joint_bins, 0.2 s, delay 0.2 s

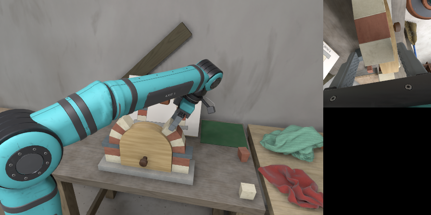R joints 52 -1 94 22 104 -127, 444 -366 252, 11 45 -89, -97 24 0, 66. Base. Camera -253 -265 696, 88 -7 -48, -7 -100 2

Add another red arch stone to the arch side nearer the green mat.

131 140 109 116 129 118 162 128 128 128
